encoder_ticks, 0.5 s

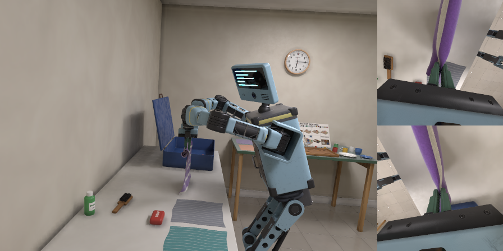R joints 135 20 -113 86 -65 79 -32, 522 -97 278, 0 0 -100, 100 1 0, 5. L joints 126 21 -99 86 106 -88 -26, 514 82 277, -2 -1 -100, -100 -2 2, 7. Torso joints 463. Base. Camera 386 1621 662, 8 -98 -16, -99 -9 6
3586,2279,761,3024,1313,2948,1681,5,3476,2290,923,3023,3258,1044,1755,7,463,0,0,2048

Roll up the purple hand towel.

3574,2304,744,3121,1277,2897,1746,0,3454,2320,909,3127,3217,1086,1825,0,463,0,0,2048
